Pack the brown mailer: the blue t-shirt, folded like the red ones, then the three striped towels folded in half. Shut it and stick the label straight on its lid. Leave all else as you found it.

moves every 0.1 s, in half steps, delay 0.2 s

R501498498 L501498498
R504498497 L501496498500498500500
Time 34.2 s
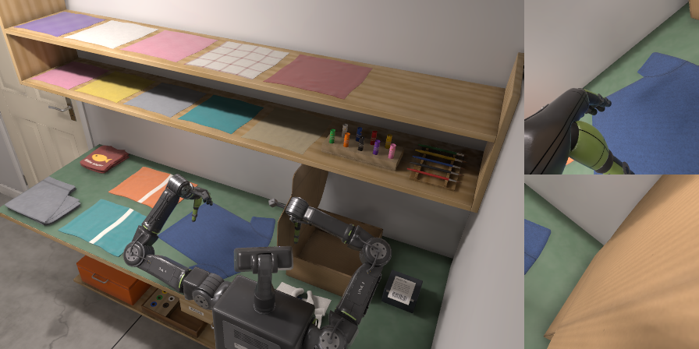C535 R541785566501600500545500589096t515488623i521606624m504606625r487607622l472604602e597757508 L441789600499600500454500411096t515512623i521394624m504394625r487393622l472396602e391792539

R505498496e501490494 L497496501500494500500
R508498493e505486487 L492492502500488500500
R515496490e510486483 L485490506500482500500
R518498487e513488480 L482486508500476500500
R520496484e516488479 L479482509500472500500
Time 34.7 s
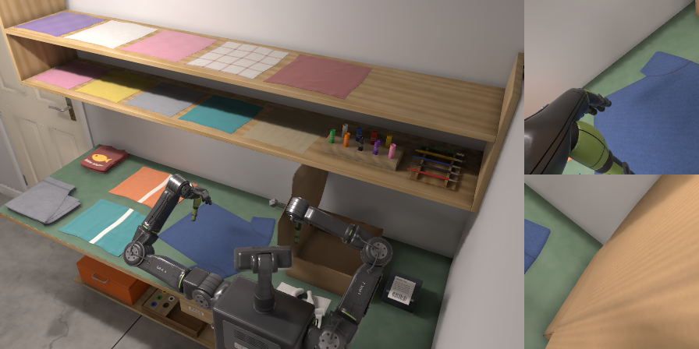C535 R543785565501600500545500589096t515488623i521606624m504606625r487607622l472604602e598755506 L440788601499600500460500408096t515512623i521394624m504394625r487393622l472396602e391791539

R521496482e516488479 L476482510502470501500
R519496483501500503500e515488476 L475484511502470501500
R519498483e516492479 L475484511500470500500
R520498481 L475484511500470500500
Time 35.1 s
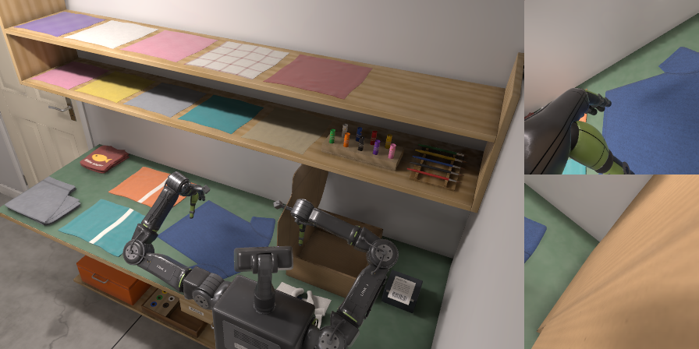C535 R547785562501600500545500589096t515488623i521606624m504606625r487607622l472604602e602752501 L435785603500600501480501402096t515512623i521394624m504394625r487393622l472396602e391788539

R520498481 L477482512500470500500
R519498483 L477484512499468502500
R517498482 L475484511499468502500
R518498480 L475484511500470500500
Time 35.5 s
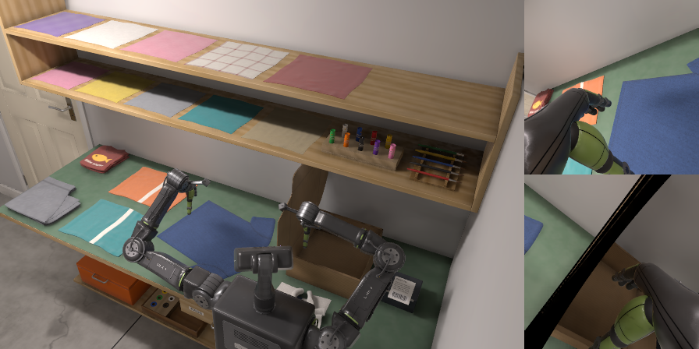C535 R551784558500600500545500589096t515488623i521606624m504606625r487607622l472604602e606753497 L429782606500600500503500400096t515512623i521394624m504394625r487393622l472396602e392783539

R516498479 L475482511500470500500
R516498479 L476484510500470500500
R514498478 L476484510502470501500
R514498478 L477482512502470501500
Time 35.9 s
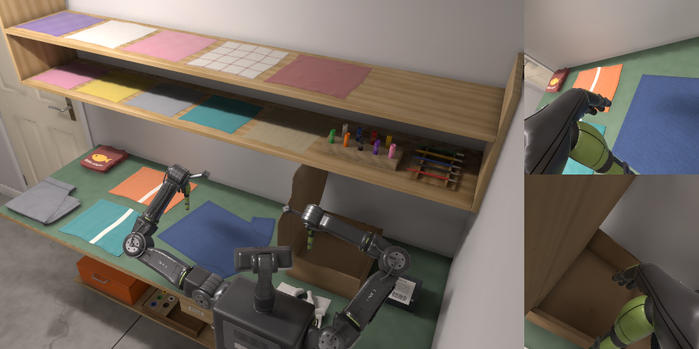C535 R554784555500600500545500589096t515488623i521606624m504606625r487607622l472604602e609753494 L423778609500600500527500404096t515512623i521394624m504394625r487393622l472396602e393778539

R512498479 L478482511500472500500
R512498479 L481486510499474502500
R509500484 L484490507499480502500
R506500490 L492492502500488500500
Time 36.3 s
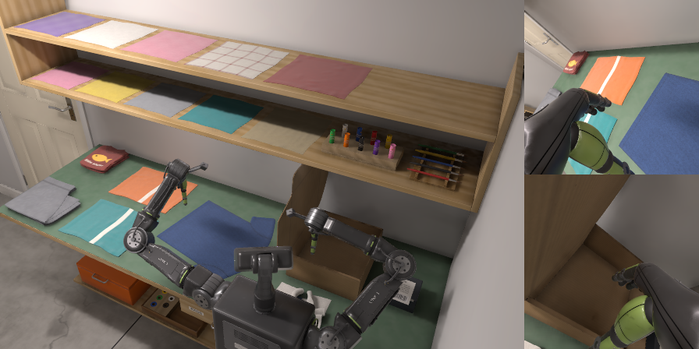C535 R557784550500600500545500589096t515488623i521606624m504606625r487607622l472604602e612754490 L418775611500600500547500412096t515512623i521394624m504394625r487393622l472396602e395772539

L496494500500494500500
R502498497 L500496500
hold
hold
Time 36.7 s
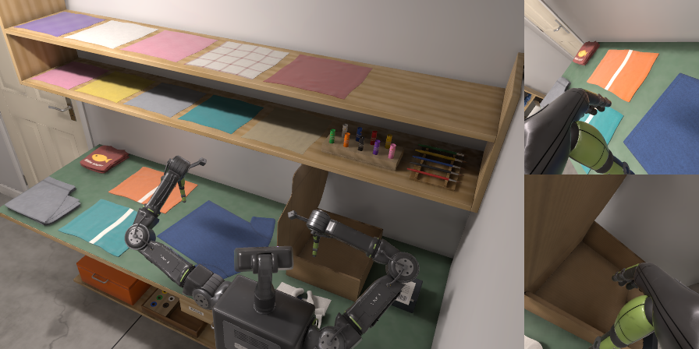C535 R557784549500600500545500589096t515488623i521606624m504606625r487607622l472604602e613754490 L416774612500600500554500416096t515512623i521394624m504394625r487393622l472396602e395771539

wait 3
R504498497 L502496497
hold
L504496497
R501498498
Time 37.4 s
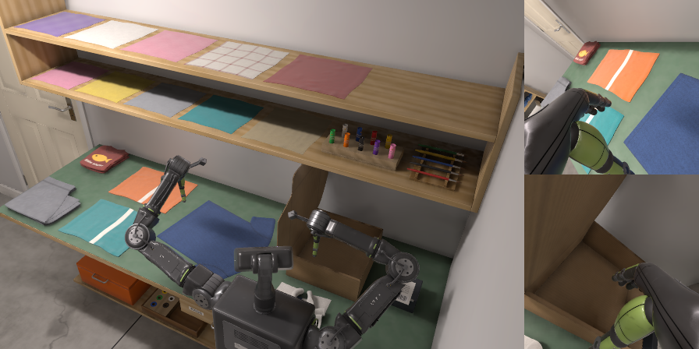C535 R558784548500600500545500589096t515488623i521606624m504606625r487607622l472604602e613754489 L416774612500600500554500416096t515512623i521394624m504394625r487393622l472396602e395771539

hold
B499500500
B492502500
B479504500
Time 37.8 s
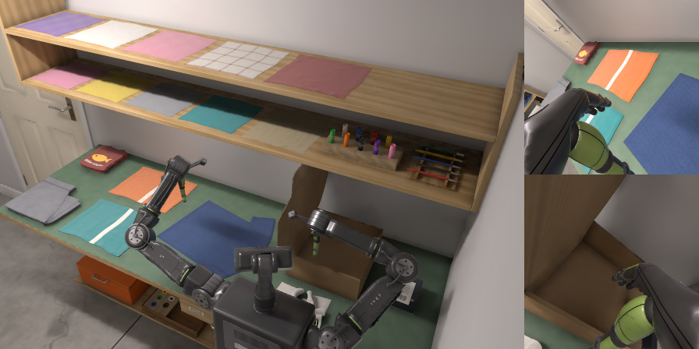C535 R558784548500600500545500589096t515488623i521606624m504606625r487607622l472604602e613754489 L416774612500600500554500416096t515512623i521394624m504394625r487393622l472396602e396770539

B466506500
B454508500
B446510500
B441511500
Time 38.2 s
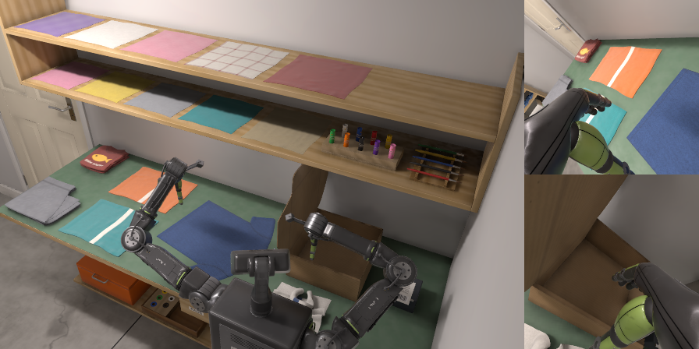C535 R551784540500600500545500589096t515488623i521606624m504606625r487607622l472604602e605753478 L410774604500600499554500416096t515512623i521394624m504394625r487393622l472396602e387771528

B440512500
B443511500
B448510500
B456508500
